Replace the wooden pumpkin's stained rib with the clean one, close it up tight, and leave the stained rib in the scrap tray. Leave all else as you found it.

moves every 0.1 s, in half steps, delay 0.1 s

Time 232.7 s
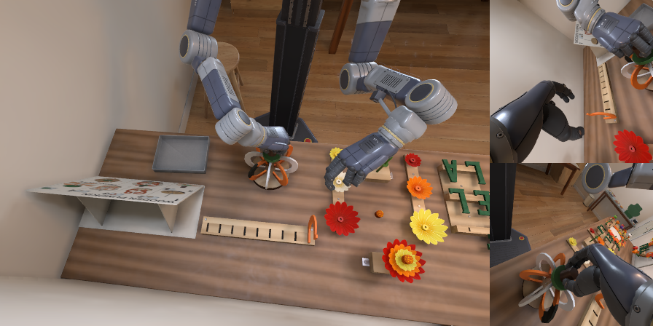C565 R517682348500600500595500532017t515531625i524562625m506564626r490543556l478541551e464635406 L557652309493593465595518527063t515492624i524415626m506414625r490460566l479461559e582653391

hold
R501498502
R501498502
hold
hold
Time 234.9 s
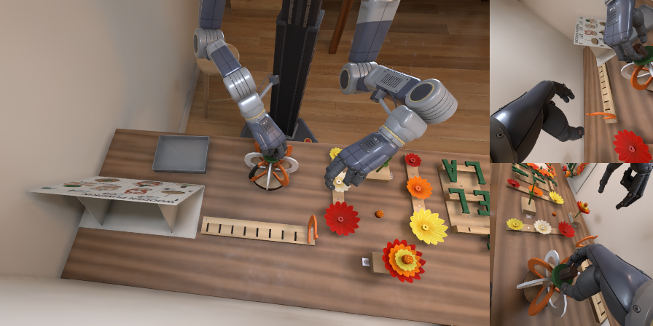C565 R516682349500600500560500420035t515522624i524572625m506572626r490541561l479539557e468654435 L557652309493593465595518527063t515492624i524415626m506414625r490460566l479461559e582653391

R502500503501602502500r500500502
R502500503501604502500r500500502
R504502502501606502500r500500502
R503500501499606503500
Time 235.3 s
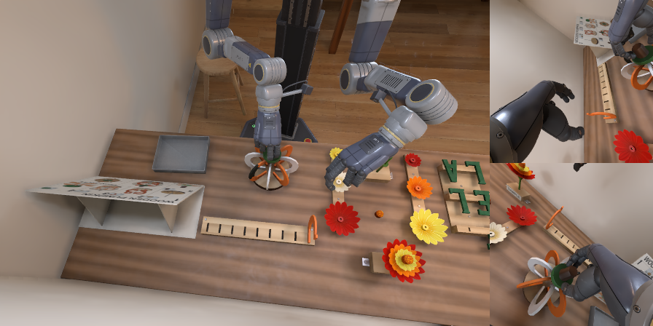C565 R517682349501600501487501401035t515522624i524571625m506572626r490541564l478539559e475655435 L557652309493593465595518527063t515492624i524415626m506414625r490460566l479461559e582653391

R502500499499608503500r500499501e547466418
R502498499501602502500r500499501
R497498499501594502500
R498498501501562502500
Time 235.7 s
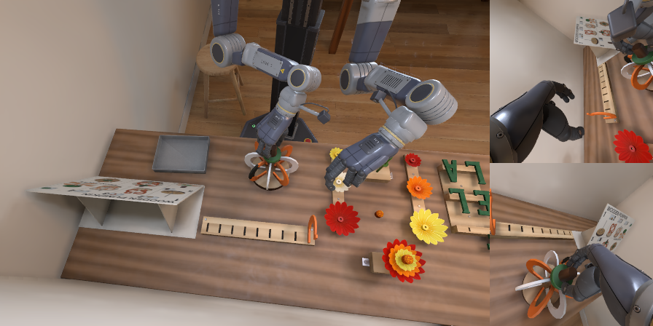C565 R517682348500600499420500440035t515522624i524571625m506572626r490540566l478539559e485649420 L558652309493593465595518527063t515492624i524415626m506414625r490460566l479461559e582653391

hold
hold
hold
hold
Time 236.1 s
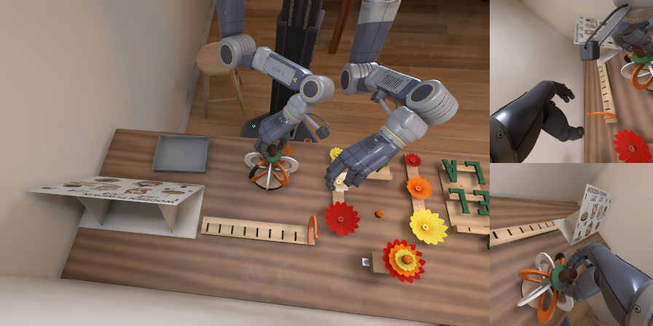C565 R517682348500600500407500465035t515522624i524571625m506572626r490540566l478539559e491646415 L558652309493593465595518527063t515492624i524415626m506414625r490460566l479461559e582653391

R499500503500500500500
Rt500504500i500495500m500494499
hold
R499498503i500495500m500494500
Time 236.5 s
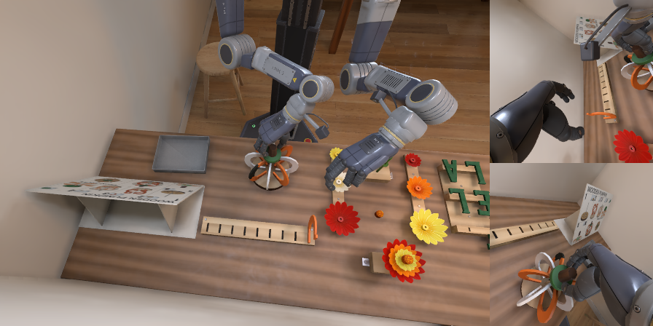C565 R517682348500600500407500464033t515523624i524570625m506571626r490540566l478539559e491646415 L558652309492593465595518527063t515492624i524415626m506414625r490460566l479461559e582653391

Rt500503501i500495500m500495500
Ri500495500m500495500
Rt500503500i500495500m500495500
Ri500498499m500499499
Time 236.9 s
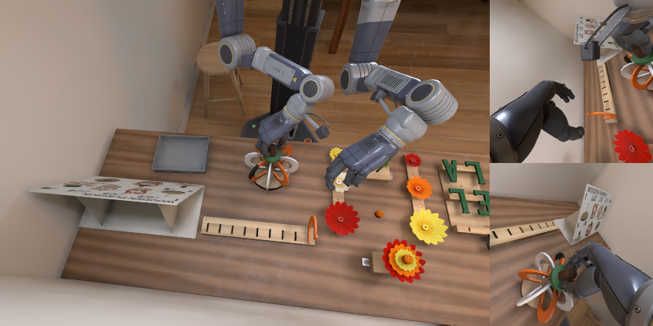C565 R517682348500600500407500464022t515527625i524564626m506563626r490540566l478539559e491646415 L557652309493593465595518527063t515492624i524415626m506414625r490460566l479461559e582653391

Rt501511497i499495498m500496498r500500498l501500499
Rt502519494i498492497m500492496r500500497l501500497
Rt502522493i498489497m499490496r500500497
R499500503500490500500r500500497l501500497
R499506503499466498500m499490496r500500497
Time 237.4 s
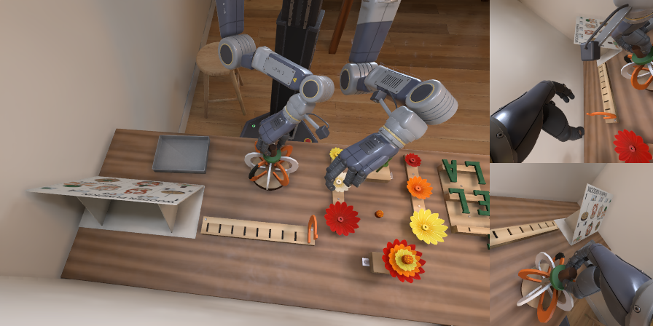C565 R517682348500600500407500464019t515529624i524564625m506563625r490540563l479539557e491646415 L558652309492593465595518527063t515492624i524415626m506414625r490460566l479461559e582653391

R499508503499436498500m500490496r500500497l500500498
R499508506502410499500r500500497l500500498
R499508506502394499500
R499508506500388500500i498489496r500501497l500501498e446530578
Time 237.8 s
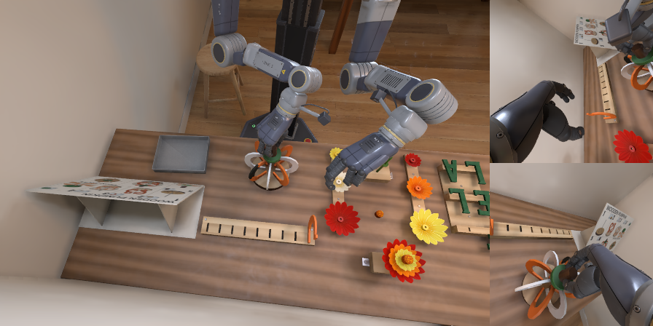C565 R517682348500600500439500421018t515530624i524563625m506562625r490540559l479540554e480653427 L557652309492593465595518527063t515492624i524415626m506414625r490460566l479461559e582653391

R500508507500390500500
R500508507500396500500
R500508507500400500500t500519494r500501499l500501499e469504525
R500508507502398499500e460492497
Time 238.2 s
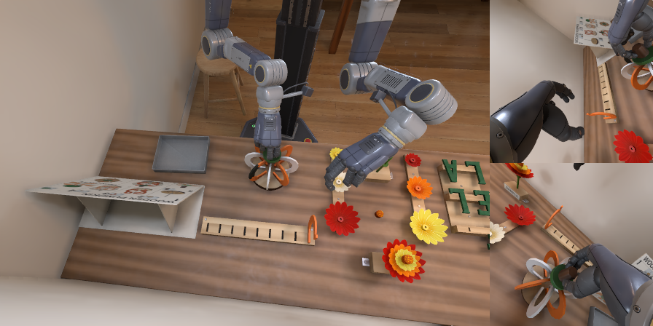C565 R517682348500600500506500400018t516530624i523564625m506562625r490541557l478541552e473656437 L557652309493593465595518527063t515492624i524415626m506414625r490460566l479461559e582653391

R499508506502396499500e454482473
R499508506502392499500i499488496r500501499l500501499
R497508507502388499500
R499508506502386499500
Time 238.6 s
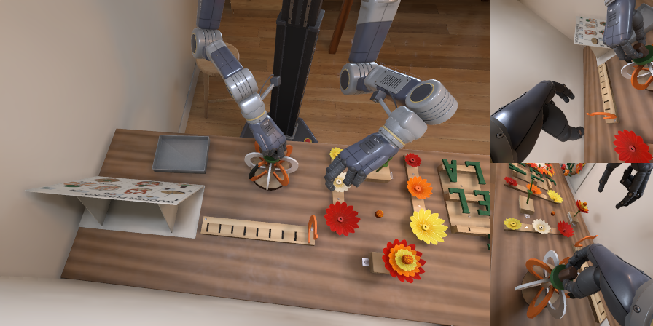C565 R517682348499600499574500433018t515530624i524564625m506563625r490542557l478542551e464652431 L557652309493593465595518527063t515492624i524415626m506414625r490460566l479461559e582653391

R499508506502386499500
R499508506502392499500
R502508506502402499500
R502506506502434499500
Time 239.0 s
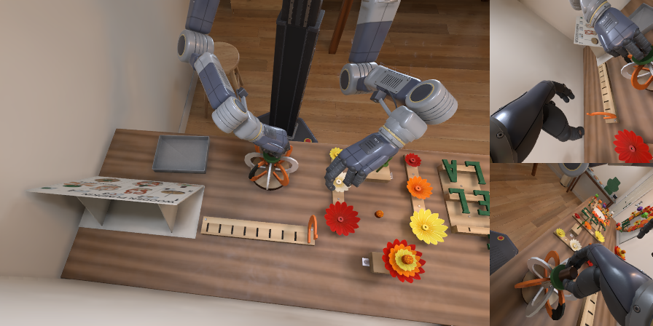C565 R517682348500600499599500511018t515530624i524563625m506562625r490542556l478542551e460639411 L558652309493593465595518527063t515492624i524415626m506414625r490460566l479461559e582653391

R500506507501472502500
R500506507501492502500
hold
Rt501518494i498491497m500492497r499501500
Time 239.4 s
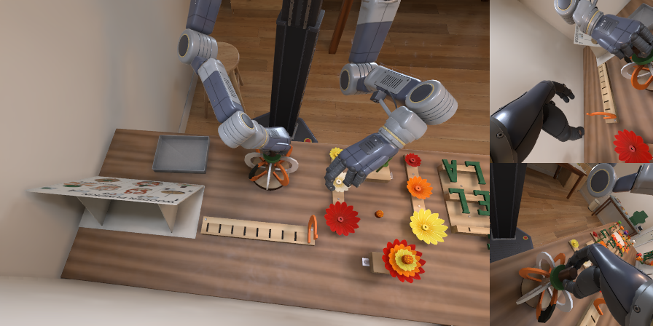C565 R517682348500600499592500540018t515529624i524563625m506562625r490542556l478542551e464633403 L557652309493593465595518527063t515492624i524415626m506414625r490460566l479461559e582653391

R499506506t500508498i499496499m500496499
R499506506502502499500t500499500i500501500m500501500r500499500
R498504504500506500500t500499500i500502500m500502500r501499500
R498500504501510502500t501498500i500503500m500503500
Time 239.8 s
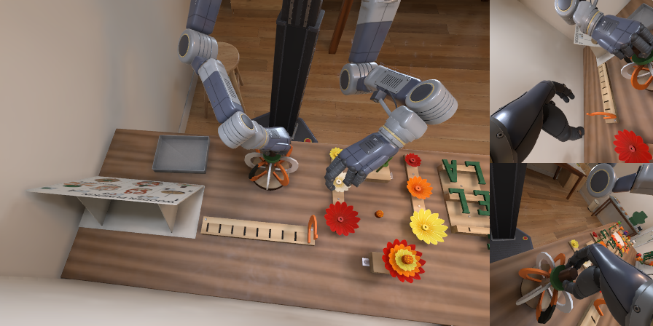C565 R517683348500600499592500538022t514527624i524564625m506563625r490542556l478542551e464633404 L558652309493593465595518527063t515492624i524415626m506414625r490460566l479461559e582653391

R498494504501526502500t501497500i500504500m500504500
R497492502500550500500t501495500i500506500m500508500r500500503l500499501
R495494503500576500500r499499504l501497503
R494496506500596500500t500498500r499499507l501498505
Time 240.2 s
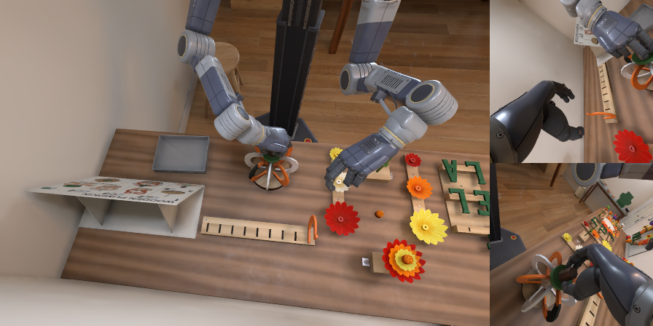C565 R517682348499600500600501503033t515522624i524570625m506570625r490541558l478541552e460640413 L558652309492593465595518527063t515492624i524415626m506414625r490460566l479461559e582653391

R497498507499608498500i500502500
R502498506500612500500r500500504l500500502
R503498505500610500500l500500502
R504500502500606500500r500500502
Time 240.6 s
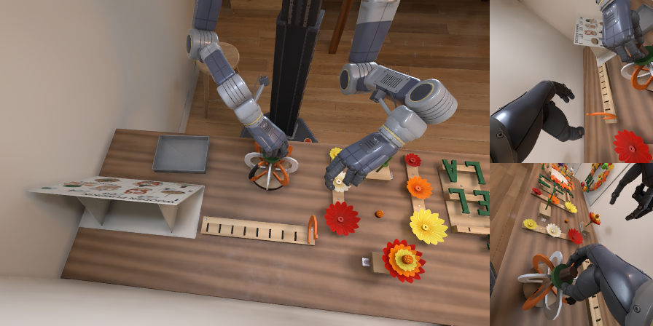C565 R516682348500600500576500435035t515522624i524572625m506572625r490541564l478540556e462650428 L557652309493593465595518527063t515492624i524415626m506414625r490460566l479461559e582653391

R504500502500604500500l500500502
R504500502501602502500l500500502
R502500503501602502500r500500501
R502502503499604503500
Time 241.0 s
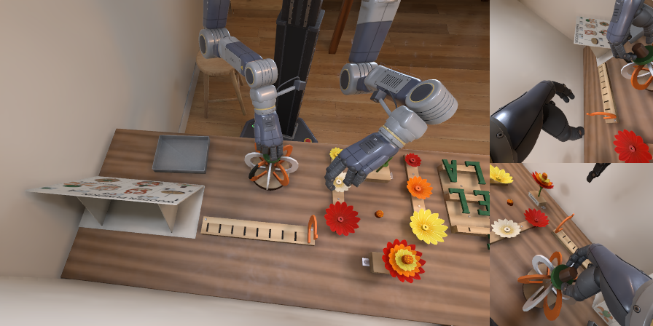C565 R517681349501600500498500400035t515522624i524572625m506572625r490541566l478540559e473655435 L557652309493593465595518527063t515492624i524415626m506414625r490460566l479461559e582653391

R503502501499606503500
R504500500501610502500l501499501
R502498499501608502500
R499498498501600502500
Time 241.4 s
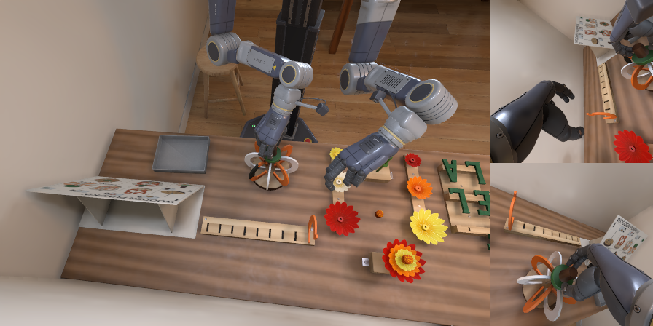C565 R518682348501600499433500426035t515522624i524572625m506572625r490541566l479539559e480652425 L557652309493593465595518527063t515492624i524415626m506414625r490460566l479461559e582653391

R498498501501580502500
R500498504501542502500
hold
R498498504
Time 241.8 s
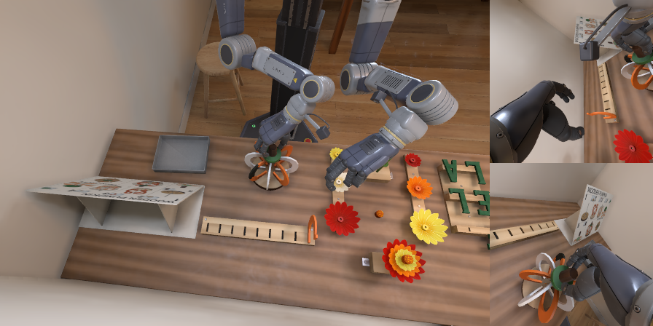C565 R517682348500600500406499465035t515522624i524572625m506572625r490541566l479539560e491646415 L558652309493593465595518527063t515492624i524415626m506414625r490460566l479461559e582653391

hold
hold
Rt500502500i500499500m500499500
Rt500504500i500497500m500496500
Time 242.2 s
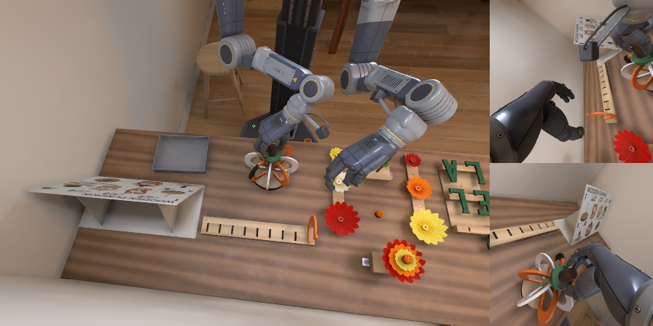C565 R517682348500600500406500465035t515522624i524572625m506572625r490541566l479539560e491645415 L557652309493593465595518527063t515492624i524415626m506414625r490460566l479461559e582653391

Rt500504500
Rt500504500i500497500m500496500
Rt500503500i500497500m500496500
Rt500503500i500497500
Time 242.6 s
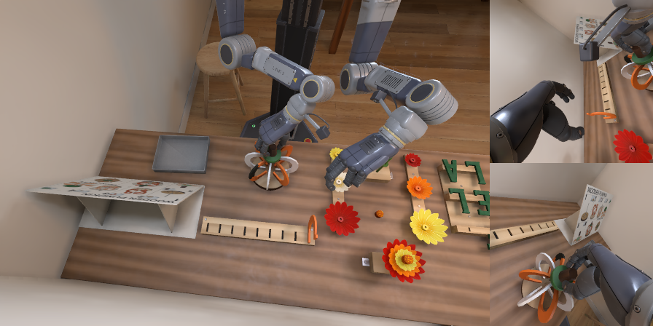C565 R517682348500600500407500464026t515527624i524568625m506567625r490541566l479539560e491645415 L558652309493593465595518527063t515492624i524415626m506414625r490460566l479461559e582653391

Rt500501500i500497500m500496500
Rt500498500i500497500m500496500
Ri500497500m500499500
Ri500497500m500501500
Ri500496500
Ri499501500
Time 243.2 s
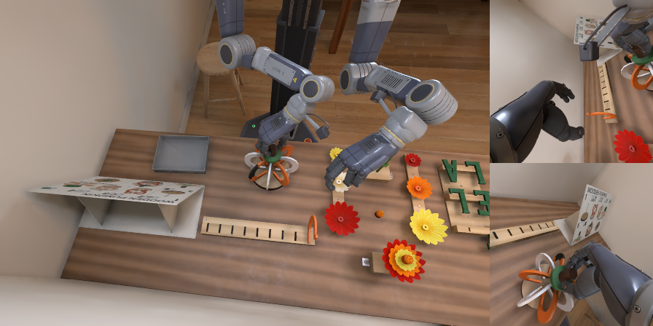C565 R517682348500600500407500464023t515525624i524563625m506565625r490541566l479539560e491645415 L557652309493593465595518527063t515492624i524415626m506414625r490460566l479461559e582653391

Rt500508499i499498499m500496499r500500499l500500499
Rt501516496i498494498m500493497r500500497l500500498
Rt501519495i499492498m500491497l501500497
Rt501512497i499494499m500494498r500500497
R499498503500498500500t501513497i499493498m500493498r500500497l501501497
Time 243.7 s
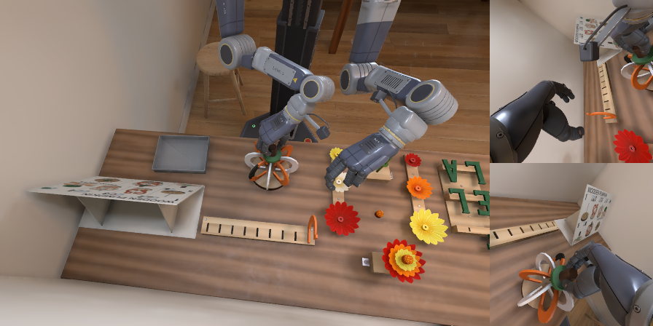C565 R517682348500600500407500464019t515529624i524563625m506563625r490541564l479539557e491645415 L558652309492593465595518527063t515492624i524415626m506414625r490460566l479461559e582653391

R498504504500478500500t501513496r500500497
R499510506499452498500t501514496i499492498m500492497r500500497l500500498
R499510506501422497500t501516495i499492498m500492497r500500497l500500498
R497510507502398499500t501518494i499491497m500491496l500500498
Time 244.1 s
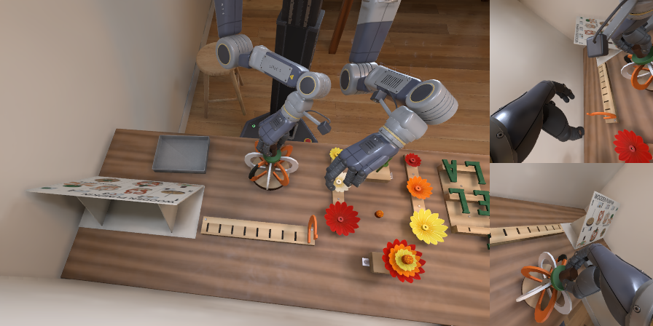C565 R517682348500600499414499448018t516529624i524563625m506563625r490540560l479540555e487648418 L558652309492593465595518527063t515492624i524415626m506414625r490460566l479461559e582653391

R498510508500390500500t501519494i498490497r500501497l500501498
R498508508500390500500
R497508507501394502500m499490497l500501499
R497508507500398500500e468506535
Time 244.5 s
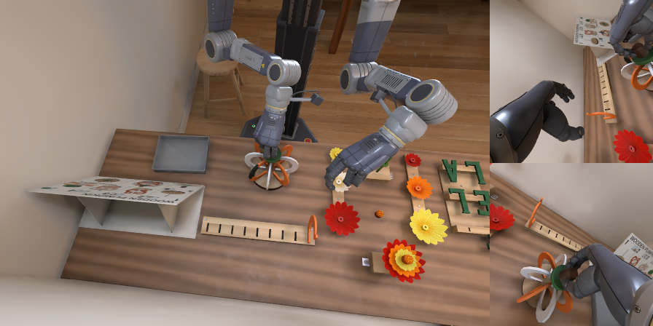C565 R517682348500600500477500403018t516530624i524563625m507563624r490541557l479540552e476655433 L557652309492593465595518527063t515492624i524415626m506414625r490460566l479461559e582653391

R497508507500398500500t500518494r499501499l500501499e459496510
R496508505502398499500e454486484
R496508505502396499500
R495508503502390499500
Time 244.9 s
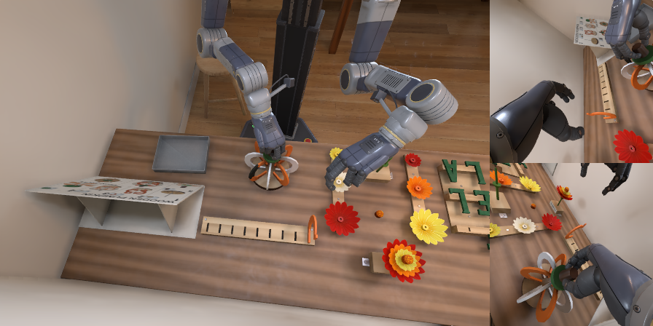C565 R517682348500600500559500420018t516530624i523563625m506563625r490542556l478541551e465653432 L558652309492593465595518527063t515492624i524415626m506414625r490460566l479461559e582653391

R495508503502386499500
R497508502500386500500
R497508502500388500500
R498508501502396499500
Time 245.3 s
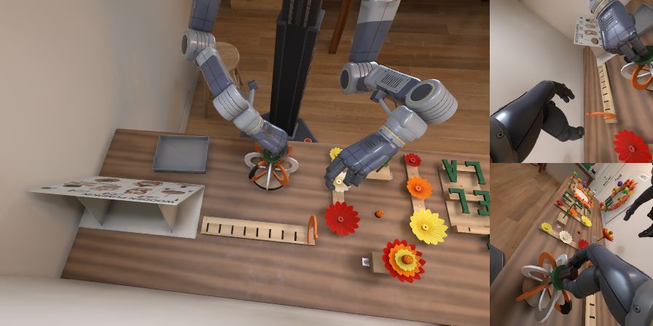C565 R517682348500600499600500492018t516530624i523563625m506563625r490542556l478541551e460640413 L557652309493593465595518527063t515492624i524415626m506414625r490460566l479461559e582653391

R501508502502416499500
R501506502500454500500
R499506503
hold
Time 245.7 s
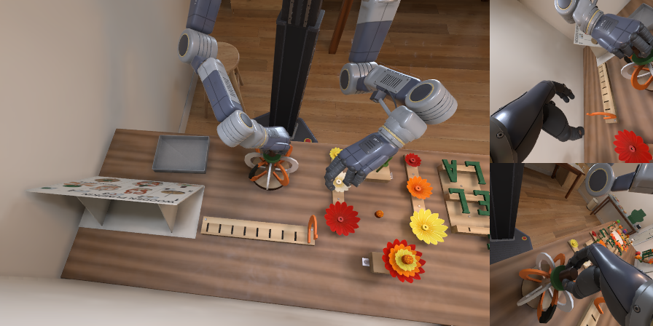C565 R517682348500600500592500539018t516529624i523562625m506562625r490542556l478541551e464633404 L557652309493593465595518527063t515492624i524415626m506414625r490460566l479461559e582653391

hold
R499500503500500500500t498518494r500501499
hold
hold
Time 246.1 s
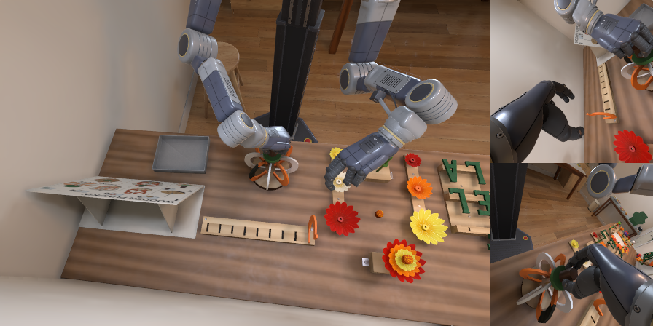C565 R517682348500600499592500540018t516529624i523562625m506562625r490542556l478541551e464633404 L557652309493593465595518527063t515492624i524415626m506414625r490460566l479461559e582653391

hold
R499498503
hold
hold
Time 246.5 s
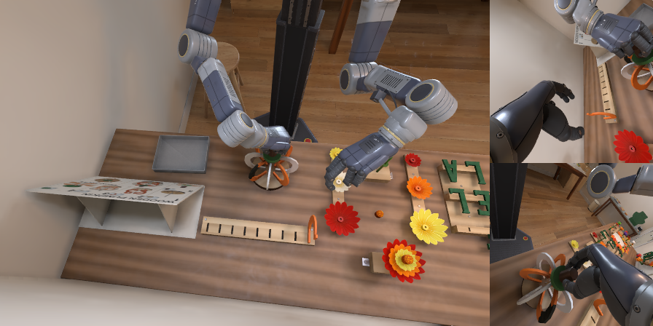C565 R517682348500600499592500540018t515529624i523562625m506562625r490543556l478541551e464633404 L557652309493593465595518527063t515492624i524415626m506414625r490460566l479461559e582653391

hold
R501504502t500516495i499492497m500492496
R501508502500502500500t500507499i500497499m500497499
R501504502501506502500t500499500i500501500m500501500
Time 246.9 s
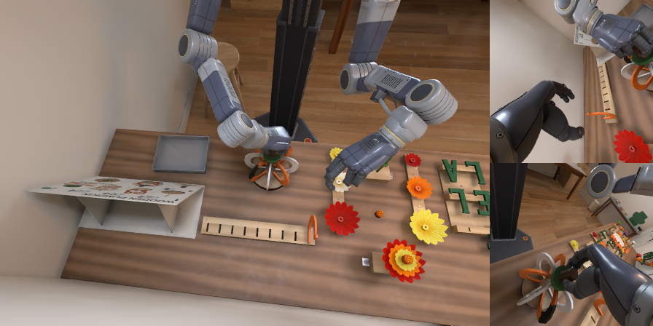C565 R517682348501600499592500539019t515528624i524562625m506562625r490543556l478541551e464633404 L557652309493593465595518527063t515492624i524415626m506414625r490460566l479461559e582653391

R500502500501514502500t500499500i500502500m500502500
R498498501500534500500t500498499i500504500m500503500
R497494502500556500500t500497500i500504500m500504500
R495496503500582500500t500494500i500507500m500507500r500499504l500500502
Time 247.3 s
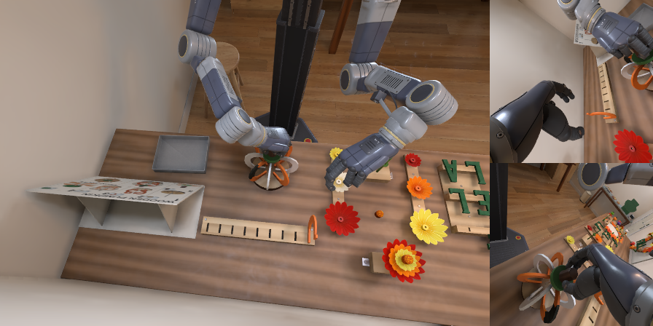C565 R517682348500600500599500515025t515526624i524566625m506566625r490543556l478541551e461638410 L558652309492593465595518527063t515492624i524415626m506414625r490460566l479461559e582653391

R494498506500602500500t500496500i500506500r500499503l500499503
R498498508500610500500t500498500r500498507l501498506
R502498506500610500500r500499504
R505498504500608500500l500500503
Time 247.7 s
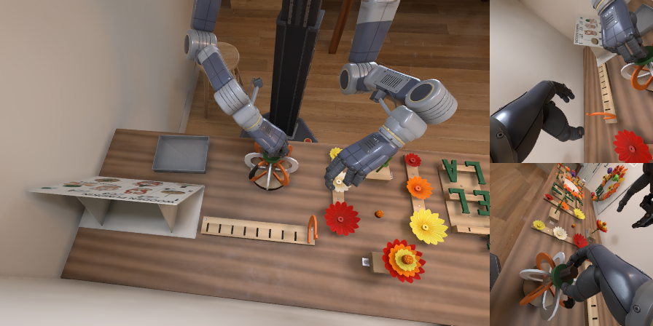C565 R516682348500600500579500439035t515522624i524572625m506572625r490541562l479539556e463651429 L557652309493593465595518527063t515492624i524415626m506414625r490460566l479461559e582653391

R504498502500606500500r500500502l500500502
R504500502500604500500r500500502
R502502503501602502500r500500502l501499502e544510505
R502502503502602503500r500500502
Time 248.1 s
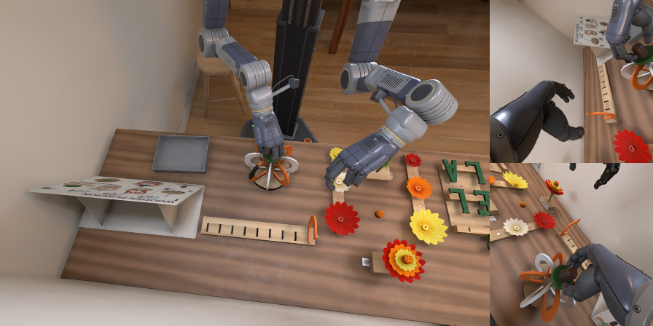C565 R517681348501600500521500402035t515522624i524572625m506572625r490541564l478539558e470655437 L558652309493593465595518527063t515492624i524415626m506414625r490460566l479461559e582653391

R504500502501604502500
R503500501499608503500
R503500501501610502500
R502498499501606502500
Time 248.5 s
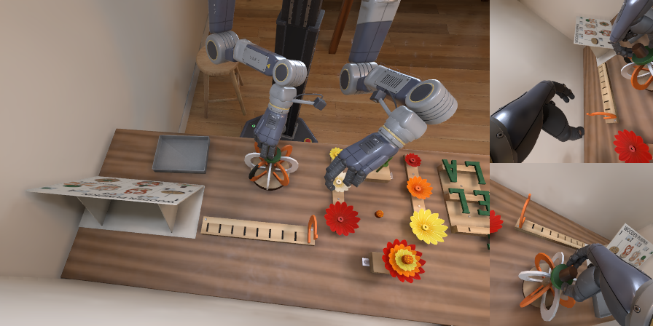C565 R517682348501600500444500417035t515522624i524572625m506572625r490541566l479539559e479654429 L557652309493593465595518527063t515492624i524415626m506414625r490460566l479461559e582653391

R500498500501598502500
R499498503501568502500
R499498503501528502500
hold
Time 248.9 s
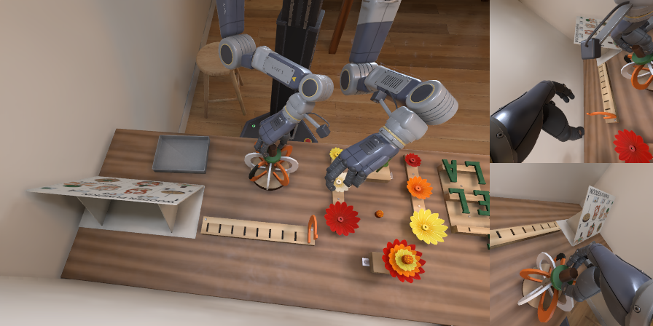C565 R518682348500600500407500464035t515522624i524572625m506572625r490541566l479539559e491646415 L558652309492593465595518527063t515492624i524415626m506414625r490460566l479461559e582653391

hold
R499498503500500500500
hold
Rt500504500i500496500m501496500
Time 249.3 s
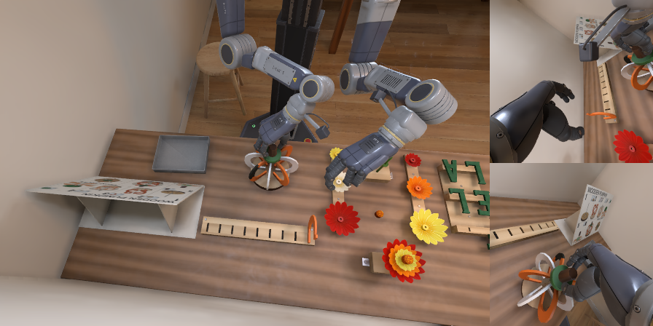C565 R517681348500600500407500464035t515522624i524572625m506572625r490541566l479539559e492646415 L557652309493593465595518527063t515492624i524415626m506414625r490460566l479461559e582653391

hold
Ri500496500m500496500
Rt500503500i500496500m500496500
Ri500496500m500496500
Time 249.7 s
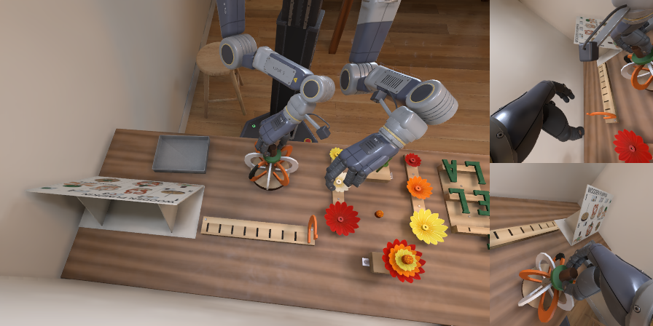C565 R518681348500600500407500464027t515526624i524568625m506567625r490541566l479539559e492646415 L558652309492593465595518527063t515492624i524415626m506414625r490460566l479461559e582653391

Ri500496500m500496500
Rt500503500i500496500m500496500
Ri500496500m500501500
Rt500499500i499500500m500499500
Rt501507498i499497499m500495498r500500499l500501499
Rt501515496i499493498m499491497r500500497l501500497
Rt501513497m499493497l501500497
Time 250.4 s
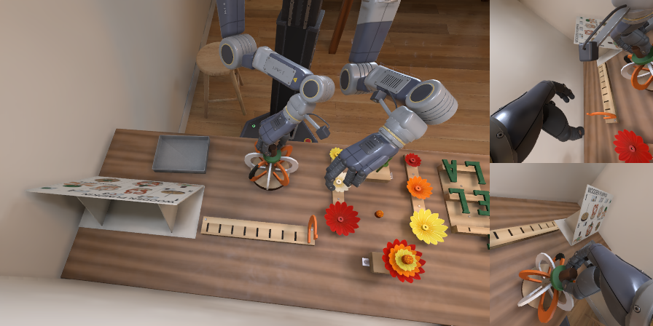C565 R517681348500600500407500464021t515528624i523564625m507564625r490541565l479539559e492646415 L558652309493593465595518527063t515492624i524415626m506414625r490460566l479461559e582653391

R500500504500494500500t501513497i499492498m500492497r500500497l501500497
R499506506500470500500m500492497r500500497l501500497
R499510506500442500500t501513496
R499510506502416499500t501515496i499491497m499491497r500500497l500500498
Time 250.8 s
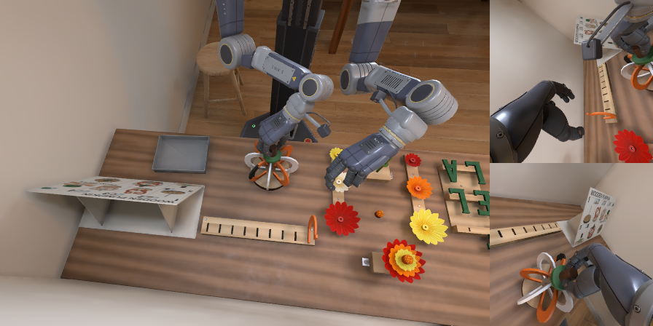C565 R517682348500600500413500450018t516530624i524563625m506563625r490540561l479539555e487649419 L558652309492593465595518527063t515492624i524415626m506414625r490460566l479461559e582653391

R500510507502398499500t501517495i498490497m500490497l500500498e437534569
R498508508502392499500t500518494m500490496r500501497l500501498e442532576
R498508508500390500500e457526573
R497508507500394500500l500501499e466516558
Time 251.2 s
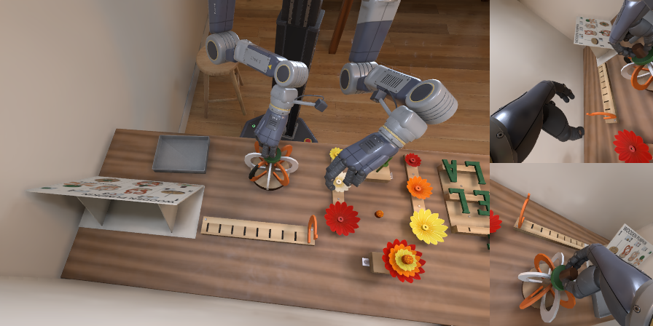C565 R517682348500600500462500408018t516530624i524563625m506563625r490540558l479539553e478654430 L557652309492593465595518527063t515492624i524415626m506414625r490460566l479461559e582653391

R497508507500398500500e466504532
R497508507500398500500r500501499l500501499
R496508505502398499500
R498508504502396499500
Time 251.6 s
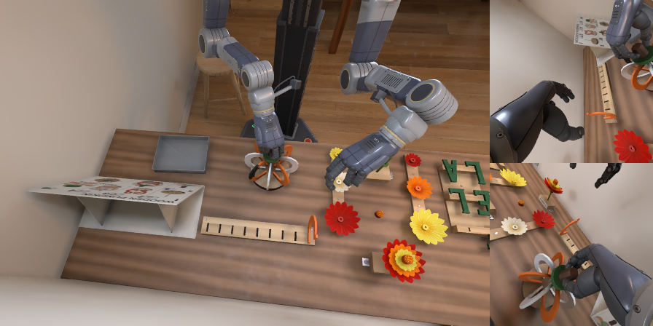C565 R517682348499600500538500408018t516530623i523563625m506564625r490541557l478541552e470655436 L558652309492593465595518527063t515492624i524415626m506414625r490460566l479461559e582653391

R497508502500392500500i499489496r499501499l500501500
R497508502500390500500
R497508502502390499500
R498508501502396499500
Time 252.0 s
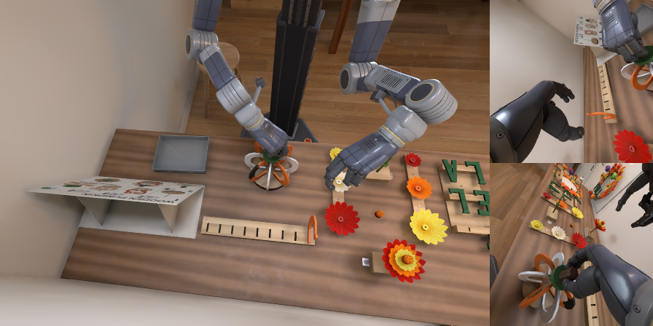C565 R517682348499600499593500464017t516530623i524562625m506563624r490542556l478542551e461647423 L557652309493593465595518527063t515492624i524415626m506414625r490460566l479461559e582653391

R501508502502404499500
R501506502500434500500
R499506503500472500500t500519494i498492497m500491497
R499506503
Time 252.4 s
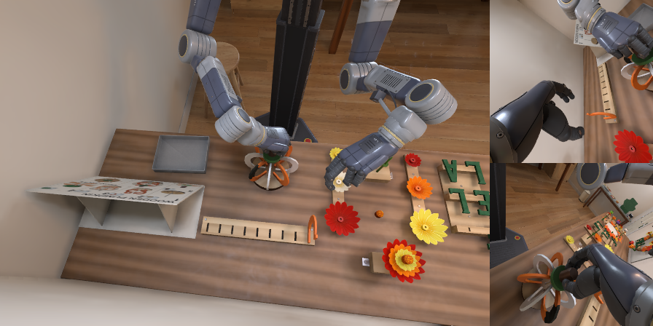C565 R517682348500600500595500531018t516529624i524561625m506562624r490543556l478542551e463635406 L557652309493593465595518527063t515492624i524415626m506414625r490460566l479461559e582653391

hold
R499500503500500500500
hold
hold
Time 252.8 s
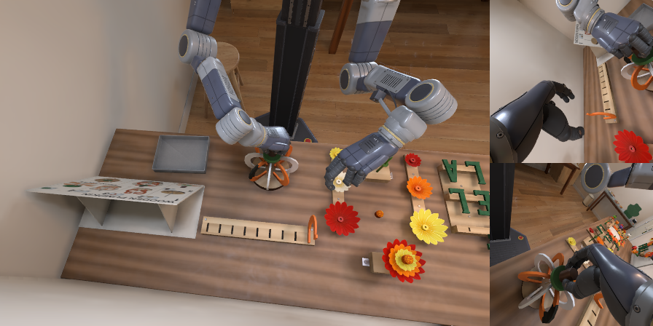C565 R517682348500600500595500532018t516529624i524562625m507563625r490543556l478542551e463635406 L557652309493593465595518527063t515492624i524415626m506414625r490460566l479461559e582653391

hold
hold
R499498503
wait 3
R501504502t499512497i499495499m499494499
R501506502500502500500t500502500i500499500m500499500
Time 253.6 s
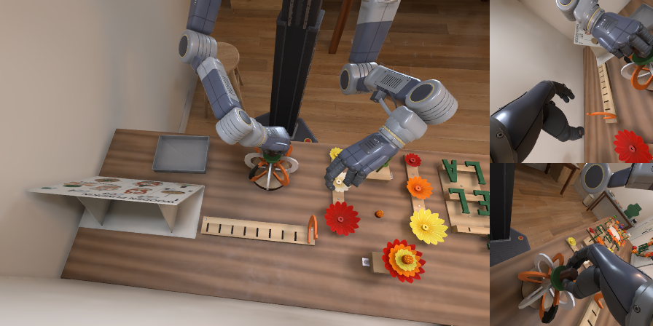C565 R517682348500600500595500532018t516529624i524562625m507563625r490543556l478542551e463635406 L557652309493593465595518527063t515492624i524415626m506414625r490460566l479461559e582653391

R501504502500506500500t500499500i500501500m500501500
R500502500500514500500t500498500i500503500m501503500
R498496501500534500500t500497500i500504500m500504500
R497492502500556500500t500495500i500507500m500507500r500499501l500499501
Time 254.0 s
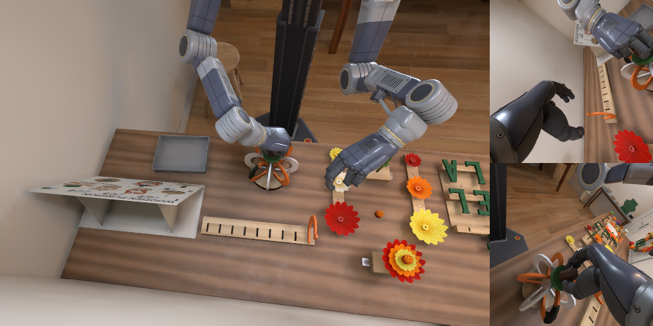C565 R517682348500600500597500523023t516526624i524564625m507565625r490543556l478542551e463636407 L558652309493593465595518527063t515492624i524415626m506414625r490460566l479461559e582653391

R496494505500580500500i500506500r501497503l500500503
R497498507500598500500t499497500r500498506l500499504
R499498506500606500500i500502500r500499504l501497504
R500498504500606500500r500500503l501498504
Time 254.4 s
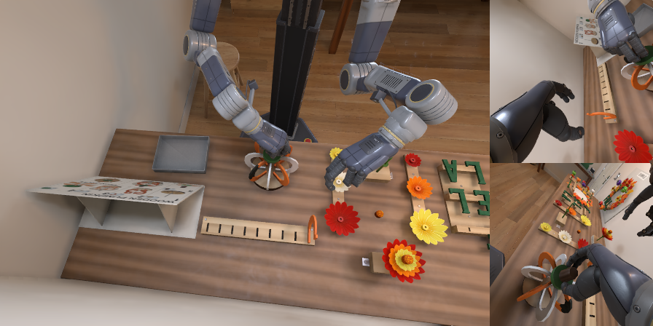C565 R517681348500600500587500451034t515522624i524571625m507571625r490540561l478540555e463649427 L557652309493593465595518527063t515492624i524415626m506414625r490460566l479461559e582653391

R502500503500604500500r500500502l501499504
R502500503501604502500r500500502l500500502
R503500505501602502500r500500502l500500502
R504500502501602502500r500500502
